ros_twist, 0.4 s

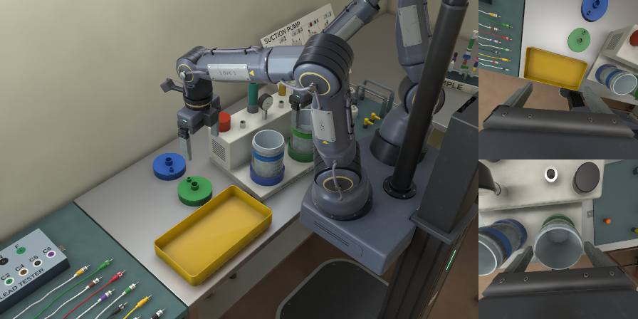R 343 -66 169, 0 0 -100, -10 -99 0, 103. L 351 377 324, 0 0 -100, 17 -98 0, 103. Base. Camera -383 999 1121, 52 -54 -66, -72 -70 0

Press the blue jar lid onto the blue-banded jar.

right_twist: {linear: {x: 0.001, y: -0.011, z: 0.063}, angular: {x: 0.00, y: 0.00, z: 0.00}}
right_gripper: {position: 0.103}
left_twist: {linear: {x: 0.055, y: -0.019, z: -0.048}, angular: {x: 0.00, y: 0.00, z: -0.09}}
left_gripper: {position: 0.063}
cmd_vel: {linear: {x: 0.000, y: 0.000}, angular: {z: 0.000}}
